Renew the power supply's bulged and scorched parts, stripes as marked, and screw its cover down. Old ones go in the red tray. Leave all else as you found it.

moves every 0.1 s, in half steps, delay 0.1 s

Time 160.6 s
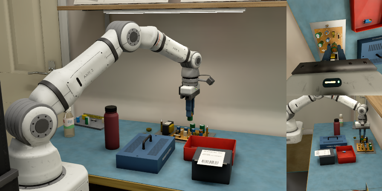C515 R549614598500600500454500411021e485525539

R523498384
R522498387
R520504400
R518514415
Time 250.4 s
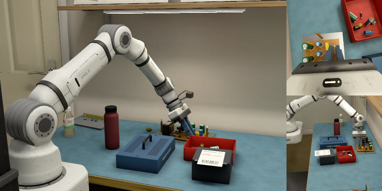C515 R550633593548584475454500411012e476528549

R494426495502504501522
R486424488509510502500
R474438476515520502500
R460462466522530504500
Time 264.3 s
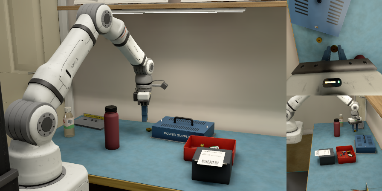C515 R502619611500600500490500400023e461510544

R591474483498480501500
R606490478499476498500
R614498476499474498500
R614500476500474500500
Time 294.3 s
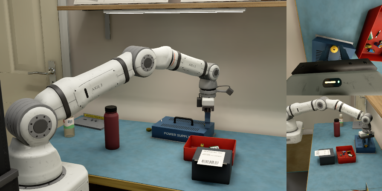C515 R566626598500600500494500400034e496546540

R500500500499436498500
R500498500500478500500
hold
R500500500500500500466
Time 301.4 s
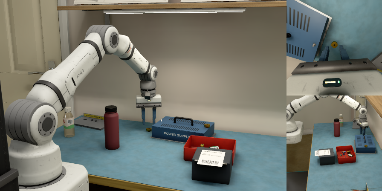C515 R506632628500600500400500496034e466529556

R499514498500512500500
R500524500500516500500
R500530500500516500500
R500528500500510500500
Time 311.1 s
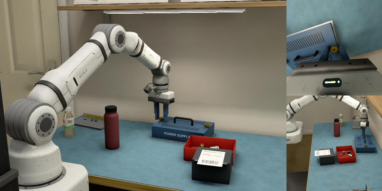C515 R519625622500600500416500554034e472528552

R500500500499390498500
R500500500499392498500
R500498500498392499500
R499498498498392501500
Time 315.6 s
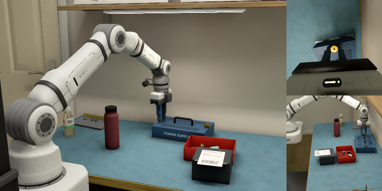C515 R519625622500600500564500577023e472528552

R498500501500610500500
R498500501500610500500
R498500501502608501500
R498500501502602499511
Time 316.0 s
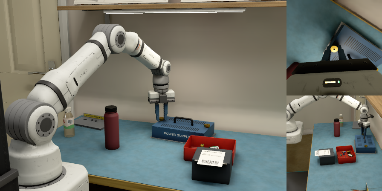C515 R519625622500600499600500505023e472528552

R498500501500564500500
R500500500501522502500
R500500500
R500500500500492500500
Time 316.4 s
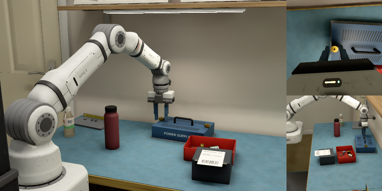C515 R519625622500600500594500467034e472528552

R500500500500454500500
R500498500500414500500
R501498498500394500500
R500498500499390498500
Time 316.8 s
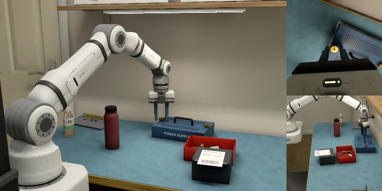C515 R519625622500600500600500510034e472528552

R500500500499392498500
R498500501500392500500
R499500498500392500500
R499500498500392500500
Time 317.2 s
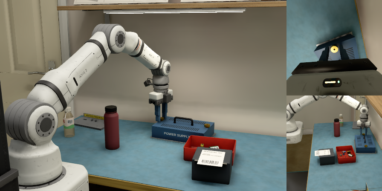C515 R519625622500600500560500580034e472528552

R500500500498390499500
R500500500498390499500
R500500500500392500500
R500498500500392500500
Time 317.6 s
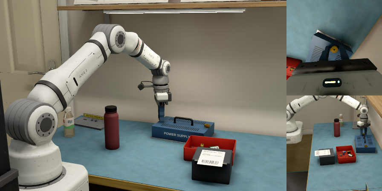C515 R519626622500600500482501598034e472528552

R500498500500390500500
R500500500500390500500
R499500498499392498500
R499500498499392498500
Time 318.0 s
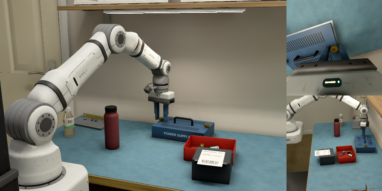C515 R519625622500600500416500554034e472528552

R500498500498392499500
R500500500498392501500
R500500500500390500500
R500498500500390500500
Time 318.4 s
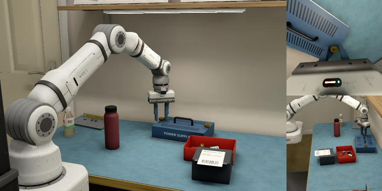C515 R519626622500600499403500475034e472528552

R500498500499392498500
R500500500499392498500
R500500500500392500500
R500500500500392500500
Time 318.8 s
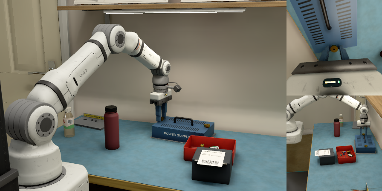C515 R519625622500600500452500412034e472528552

R500500500500390500500
R499498498499390498500
R499498498499392498500
R500498500500400500500
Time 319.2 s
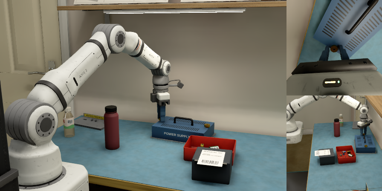C515 R519625622500600500532500405034e472528552

R500500500500436500500
hold
hold
R500500500500500500466
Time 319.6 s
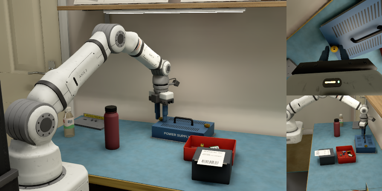C515 R519625622500600500565500424034e472527552

hold
hold
hold
hold
hold
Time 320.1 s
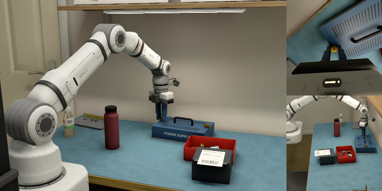C515 R519625622500600500565500424023e472528552

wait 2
R500500500500546500500
R500500500501592502500
R500500500501608502500
R500500500501608502500
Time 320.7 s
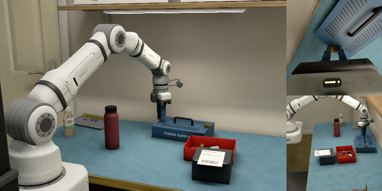C515 R519625622500600500527500404023e472528552

R500500500500608500500
R499500498502608499500
R499500498502608499500
R499500498501610502500
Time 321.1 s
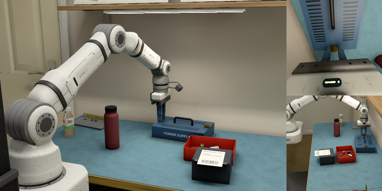C515 R519625622500600500448500414023e472528552

R499500498501610502500
R499500498500608500500
R499500498500608500500
R499500498500610500500
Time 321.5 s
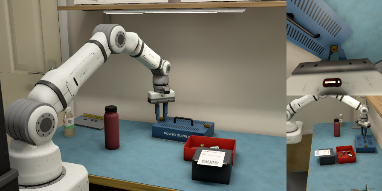C515 R519625622500600499402500480023e472528552

R499500498500610500500
R499500498502608501500
R499500498502608501500
R498500499501608502500
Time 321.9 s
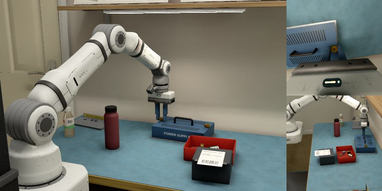C515 R519625622500600500419500558023e472528552

R498500499501608502500
R498500499501610502500
R498500499501610502500
R498500499501608502500
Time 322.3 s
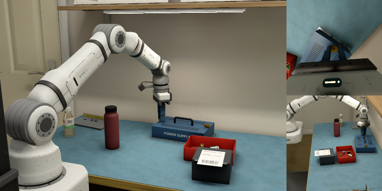C515 R519626622500600500488500599023e472528552

R498500499501608502500
R498500499501608502500
R498500499502610501500
R498500501502610499500
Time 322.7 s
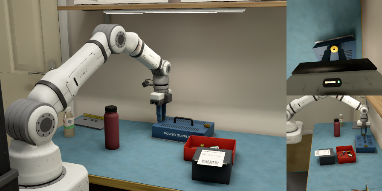C515 R519626622500600499564500577023e472528552

R498500501500608500500
R499500498501608502500
R499500498501608502500
R499500498500602500512
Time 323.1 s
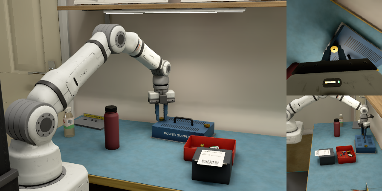C515 R519626622500600500600500505022e472528552

R499500498500564500500
hold
R500500500500504500500
R500498500500492500500
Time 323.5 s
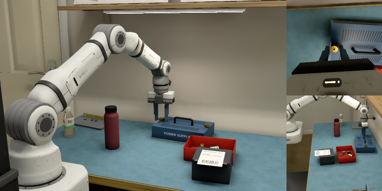C515 R519626622500600500595500467034e472528552

R500498500500454500500
R500498500500414500500
R500500500500394500500
R500500500500390500500
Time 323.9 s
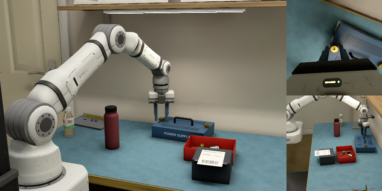C515 R519626622500600500599500510034e472528552

R500500500499392498500
R500498500499392498500
R498498501500392500500
R499500498498392501500
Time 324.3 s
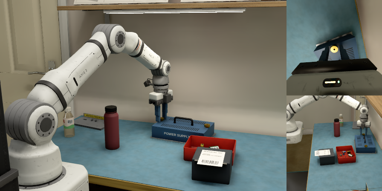C515 R519626622500600500560500580034e472528552

R499500498498390501500
R500500500500390500500
R500498500500392500500
R500498500499392498500
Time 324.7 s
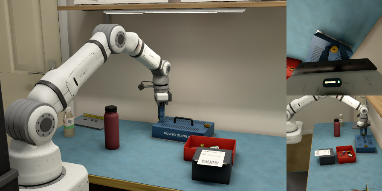C515 R519626622500600500482500598034e472528552

R500500500499390498500
R500500500500390500500
R499498498500392500500
R500498500500392500500
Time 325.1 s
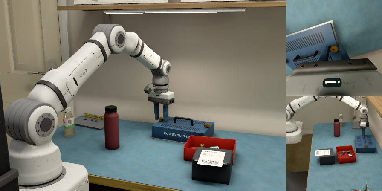C515 R519626622500600500416500554034e472528552

R500500500498392499500
R500502500498392499500
R500498500500390500500
R499498498500390500500
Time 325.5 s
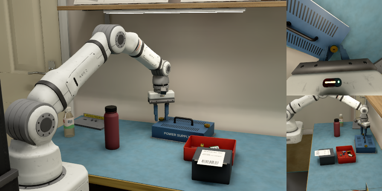C515 R519626622500600499403500475034e472528552

R499498498500392500500
R500500500500392500500
R500498500499392498500
R500500500499392498500
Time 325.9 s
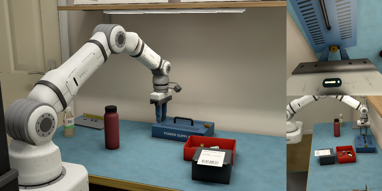C515 R519625622500600500452499412034e472528552

R500500500500390500500
R500500500500390500500
R500498500500392500500
R500498500500400500500
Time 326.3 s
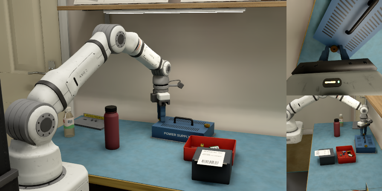C515 R519625622500600500532500405034e472528552

R500500500500436500500
hold
hold
R500498500500500500466
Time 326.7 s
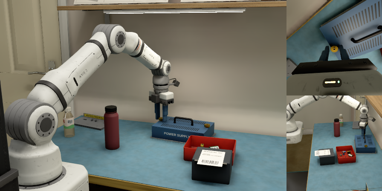C515 R519625622500600500566500424034e472528552

hold
hold
hold
hold
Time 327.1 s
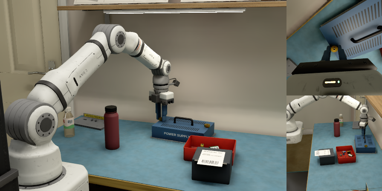C515 R519625622500600500566500425024e472528552

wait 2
R500500500500546500500
R500500500500592500500
R500500500500608500500
R500500500502608499500
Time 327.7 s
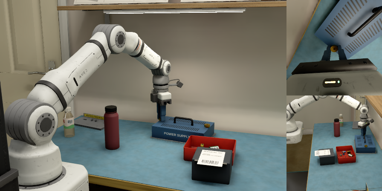C515 R519625622500600499527499404024e472528552

R500500500502608499500
R500500500502608499500
R499500498502610501500
R499500498502610501500
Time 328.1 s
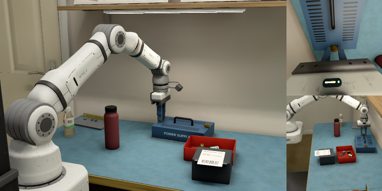C515 R519625622500600499448500414024e472528552

R499500498501608502500
R499500498500608500500
R499500498500610500500
R499500498500610500500
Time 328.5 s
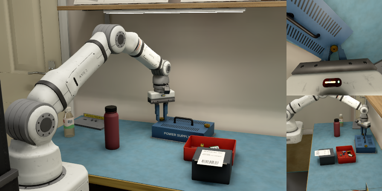C515 R519625622500600500402500480024e472528552

R499500498502608499500
R499500498502608499500
R499500498501610502500
R498500499501610502500
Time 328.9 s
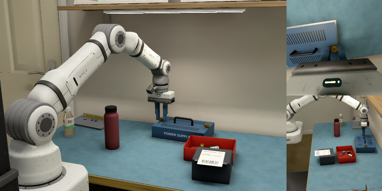C515 R519625622500600500419501558024e472528552

R498500499501608502500
R498500499501608502500
R498500499502610501500
R498500499502610501500
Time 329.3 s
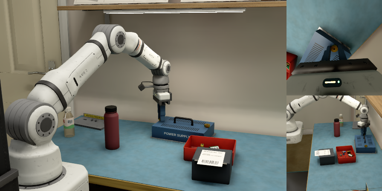C515 R519625622501600499487501599024e472528552

R498500499502608501500
R498500499502608501500
R498500499502610501500
R498500501502610501500
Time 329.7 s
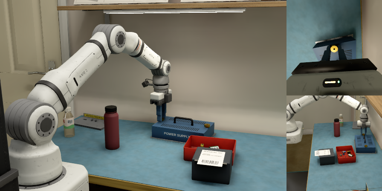C515 R519625622500600499564500577024e472528552

R498500501502608501500
R498500501502608499500
R498502501500610500500
R498502501500602500511
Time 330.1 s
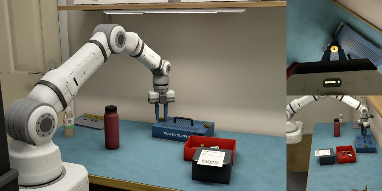C515 R519625622500600499600500505024e472528552

R498502501502562499500
R500500500502522499500
R500498500500504500500
R499500498500492500500
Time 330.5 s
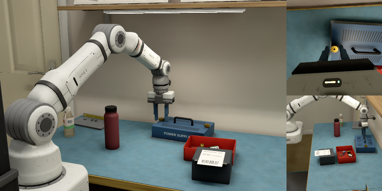C515 R519626622500600500594500467035e472528552

R500500500500456500500
R500498500500418500500
R500500500500400500500
R500500500500396500500
